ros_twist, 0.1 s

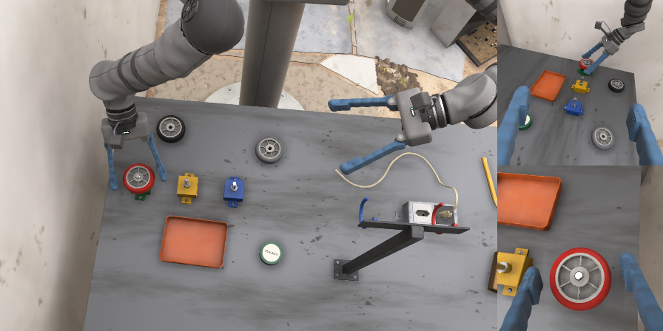R 499 -326 56, 59 15 -80, 25 -97 0, 101. L 475 102 305, 12 -89 -45, -99 -11 -5, 124. Camera 855 -126 1130, -35 5 -93, -2 100 7

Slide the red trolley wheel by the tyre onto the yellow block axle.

right_twist: {linear: {x: 0.001, y: 0.000, z: 0.007}, angular: {x: 0.00, y: 0.00, z: 0.00}}
right_gripper: {position: 0.061}
left_twist: {linear: {x: 0.000, y: 0.000, z: 0.000}, angular: {x: 0.00, y: 0.00, z: 0.00}}
left_gripper: {position: 0.124}
